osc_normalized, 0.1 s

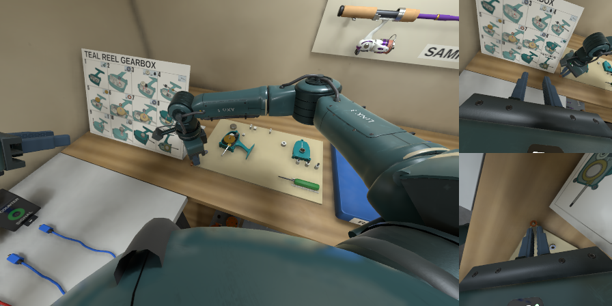R 488 -49 20, 1 -1 -100, 100 8 1, 7. L 448 208 242, 67 -48 -57, -58 -81 0, 30. Base. Head -20 49. Camera 102 -27 475, 62 -23 -75, -35 -94 0

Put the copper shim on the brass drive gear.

[-0.003, 0.018, 0.006, 0.000, 0.000, 0.000, 0.66, 0.000, 0.000, 0.000, 0.000, 0.000, 0.000, 0.45, 0.000, 0.000, 0.000, 0.000, 0.000]
